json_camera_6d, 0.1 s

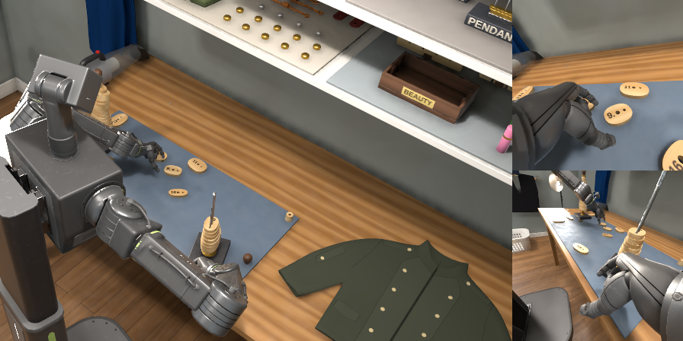R -191 312 1786, -62 57 54, -2 -70 71, 39, tips 12 4 105, 13 75 106, 6 36 62, -8 34 55, -18 33 50. L -340 -29 2175, 39 71 59, -15 68 -72, 40, tips 13 -3 104, 13 -75 105, 5 -36 62, -9 -34 55, -18 -33 50. Base. Camera 1596, 11 -71 -70
{"right": {"position": [-0.191, 0.312, 1.786], "rotation": [-0.785, -0.429, -0.446, -0.019, -0.704, 0.710], "gripper": 0.039, "thumb": [0.012, 0.004, 0.105], "index": [0.013, 0.075, 0.106], "middle": [0.006, 0.036, 0.062], "ring": [-0.008, 0.034, 0.055], "little": [-0.018, 0.033, 0.050]}, "left": {"position": [-0.340, -0.029, 2.175], "rotation": [0.907, -0.196, -0.374, -0.150, 0.678, -0.720], "gripper": 0.040, "thumb": [0.013, -0.003, 0.104], "index": [0.013, -0.075, 0.105], "middle": [0.005, -0.036, 0.062], "ring": [-0.009, -0.034, 0.055], "little": [-0.018, -0.033, 0.050]}, "base": [0.000, 0.000, 0.000]}

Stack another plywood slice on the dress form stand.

{"right": {"position": [-0.190, 0.313, 1.786], "rotation": [-0.784, -0.430, -0.447, -0.019, -0.704, 0.710], "gripper": 0.039, "thumb": [0.013, 0.004, 0.105], "index": [0.013, 0.075, 0.106], "middle": [0.006, 0.037, 0.061], "ring": [-0.008, 0.034, 0.054], "little": [-0.018, 0.033, 0.050]}, "left": {"position": [-0.339, -0.028, 2.175], "rotation": [0.908, -0.193, -0.372, -0.150, 0.679, -0.718], "gripper": 0.040, "thumb": [0.013, -0.003, 0.104], "index": [0.013, -0.075, 0.105], "middle": [0.005, -0.036, 0.062], "ring": [-0.009, -0.034, 0.055], "little": [-0.018, -0.033, 0.050]}, "base": [-0.003, 0.020, -0.023]}
